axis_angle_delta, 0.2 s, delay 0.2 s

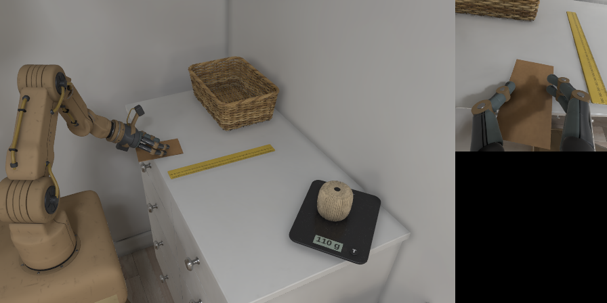R 381 271 19, 82 -1 -57, 8 -99 12, 47, tips 0 -31 122, 10 30 123, -10 30 123. Camera 168 -638 691, 34 72 -61, 90 -43 0

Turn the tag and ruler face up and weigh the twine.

position: -2.4 0.4 0.7; rotation: -0.02 -0.93 -0.37 7.3; gripper: 8.5; thumb: 0.0 -1.9 0.0; index: 0.0 1.9 0.0; middle: 0.0 1.9 0.0
